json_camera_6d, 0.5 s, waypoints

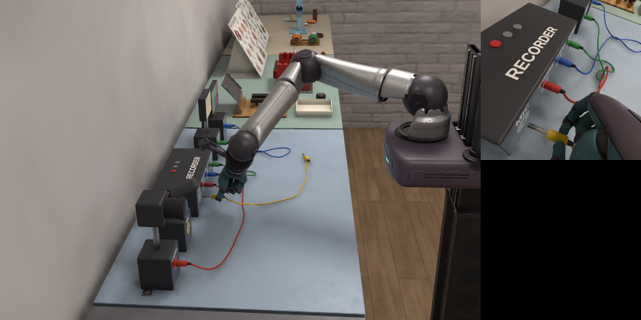R -62 116 1704, -33 90 29, 11 -27 96, 2, tips 18 34 106, 18 57 108, 6 46 62, -10 43 56, -22 42 50. Base. Camera 864, -4 -90 -42
{"arm": {"position": [-0.062, 0.116, 1.704], "rotation": [-0.938, -0.346, 0.015, 0.114, -0.265, 0.957], "gripper": 0.002, "thumb": [0.018, 0.034, 0.106], "index": [0.018, 0.057, 0.108], "middle": [0.006, 0.046, 0.062], "ring": [-0.010, 0.043, 0.056], "little": [-0.022, 0.042, 0.050]}, "base": [0.000, 0.000, 0.000]}

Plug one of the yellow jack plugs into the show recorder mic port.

{"arm": {"position": [-0.065, 0.115, 1.705], "rotation": [-0.938, -0.346, 0.015, 0.114, -0.266, 0.957], "gripper": 0.000, "thumb": [0.019, 0.041, 0.102], "index": [0.021, 0.050, 0.104], "middle": [0.006, 0.046, 0.062], "ring": [-0.010, 0.043, 0.056], "little": [-0.022, 0.042, 0.050]}, "base": [0.000, 0.000, 0.000]}
